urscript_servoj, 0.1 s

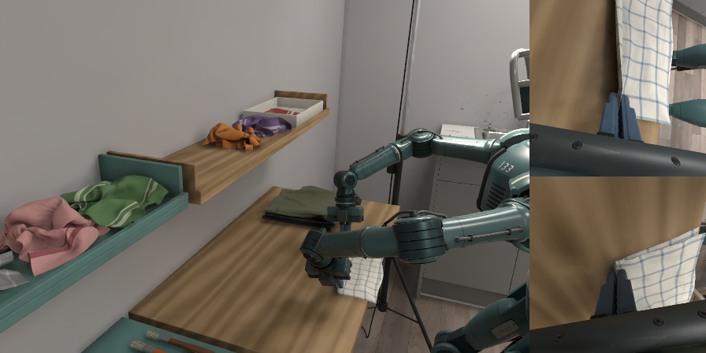R joints 90 18 -111 68 116 -65 -48, 524 -54 822, -14 26 -95, -99 -1 14, 2. L joints 91 46 -118 80 -42 59 -75, 482 191 826, -17 -57 -80, -98 0 21, 3. Torso joints 354. Base. Camera 242 1232 1509, 38 -86 -33, -91 -41 1
servoj([1.5666, 0.3141, -1.9457, 1.1853, 2.0264, -1.1308, -0.8332]) # right
rq_move(250) # right
servoj([1.5962, 0.7951, -2.0680, 1.3947, -0.7292, 1.0349, -1.3007]) # left
rq_move(249) # left
set_torso([0.354])
set_base([0.000, 0.000, 0.0000])

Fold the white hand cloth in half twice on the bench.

servoj([1.5621, 0.3070, -1.9437, 1.1693, 2.0271, -1.1350, -0.8396]) # right
rq_move(255) # right
servoj([1.5957, 0.7944, -2.0677, 1.3925, -0.7283, 1.0374, -1.3019]) # left
rq_move(255) # left
